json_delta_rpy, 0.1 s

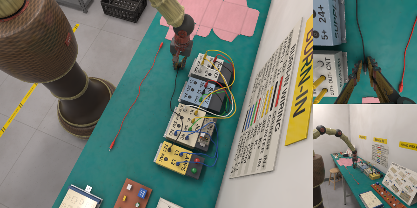R 722 -4 20, 0 3 -100, -98 21 1, 19. Base. Camera 711 -587 895, -8 38 -92, 99 11 -5

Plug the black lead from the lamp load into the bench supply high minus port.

{"arm": {"grip": 0.00}}
